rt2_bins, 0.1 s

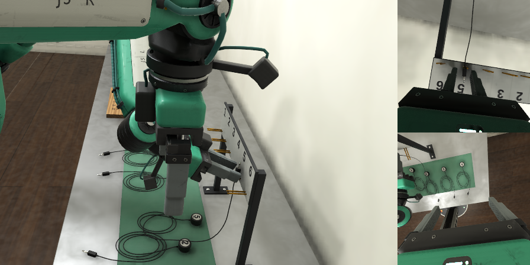R 490 -307 386, 0 0 -100, 0 -100 0, 110. L 644 -75 225, 91 0 -43, 0 100 0, 30. Camera 446 -682 657, 17 86 -49, 99 -13 11

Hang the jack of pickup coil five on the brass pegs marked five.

0 128 128 128 128 128 128 0 120 128 130 128 128 128 186
